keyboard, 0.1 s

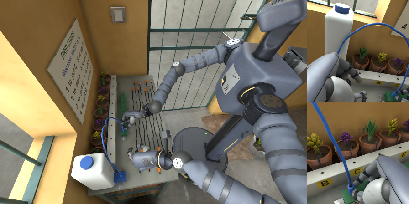R -125 698 407, -38 79 -49, -84 -8 53, 0, tips 10 39 124, 16 58 126, 7 44 70, -10 41 62, -22 39 56. L -44 580 241, -35 65 67, 89 0 46, 9, tips 15 -30 124, 16 -64 125, 6 -44 74, -10 -41 66, -22 -39 59. Base. Camera 751, 4 75 66, 100 -6 0

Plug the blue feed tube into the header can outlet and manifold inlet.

R> a1 r6 s2 k2 l1 z12 thumb 2 -2 -1 L> x1
